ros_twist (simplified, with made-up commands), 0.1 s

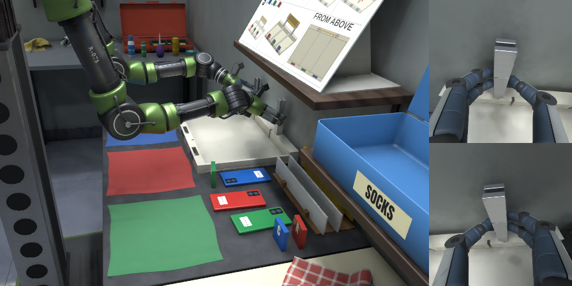R 718 -55 109, 88 -2 -47, -3 -100 -2, 21, tips 0 -20 145, 12 18 146, -12 19 146. L 728 175 108, 89 -3 -46, -4 -100 0, 22, tips 0 20 145, 12 -18 146, -12 -18 146. Base. Camera 137 -1103 625, 28 84 -47, 95 -30 3

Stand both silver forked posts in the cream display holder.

right_twist: {linear: {x: 0.000, y: 0.000, z: 0.000}, angular: {x: 0.00, y: 0.00, z: 0.00}}
right_gripper: {position: 0.039}
right_thumb: {thumb_x: 0.000, thumb_y: -0.062, thumb_z: 0.000}
right_index: {index_x: 0.000, index_y: 0.062, index_z: 0.000}
right_middle: {middle_x: 0.000, middle_y: 0.058, middle_z: 0.000}
left_twist: {linear: {x: 0.000, y: 0.000, z: 0.000}, angular: {x: 0.00, y: 0.00, z: 0.00}}
left_gripper: {position: 0.040}
left_thumb: {thumb_x: 0.000, thumb_y: 0.055, thumb_z: 0.000}
left_index: {index_x: 0.000, index_y: -0.060, index_z: 0.000}
left_middle: {middle_x: 0.000, middle_y: -0.055, middle_z: 0.000}
cmd_vel: {linear: {x: 0.000, y: 0.000}, angular: {z: 0.00}}
